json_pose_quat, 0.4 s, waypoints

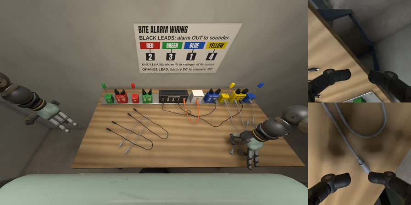R 287 -469 38, -10 16 -98, -94 -34 4, 24, tips 0 -22 128, 23 103 129, 0 20 130, -23 99 132. L 428 519 128, 8 -13 -99, 64 77 -5, 24, tips 0 22 129, 23 -101 131, 0 -20 131, -23 -102 130. Base. Head 0 52. Camera 128 0 665, 62 0 -79, 0 -100 0
{"right": {"position": [0.287, -0.469, 0.038], "rotation": [0.035, -0.813, 0.574, 0.086], "gripper": 0.024, "thumb": [0.000, -0.022, 0.128], "index": [0.023, 0.103, 0.129], "middle": [0.000, 0.020, 0.130], "ring": [-0.023, 0.099, 0.132]}, "left": {"position": [0.428, 0.519, 0.128], "rotation": [0.059, 0.337, 0.938, -0.049], "gripper": 0.024, "thumb": [0.000, 0.022, 0.129], "index": [0.023, -0.101, 0.131], "middle": [0.000, -0.020, 0.131], "ring": [-0.023, -0.102, 0.130]}, "base": [0.000, 0.000, 0.000], "head": [-0.002, 0.903]}

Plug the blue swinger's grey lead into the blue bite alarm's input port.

{"right": {"position": [0.287, -0.469, 0.035], "rotation": [0.035, -0.815, 0.572, 0.085], "thumb": [0.000, -0.022, 0.129], "ring": [-0.023, 0.103, 0.129]}, "left": {"index": [0.023, -0.104, 0.128], "ring": [-0.023, -0.103, 0.129]}, "head": [-0.004, 0.904]}
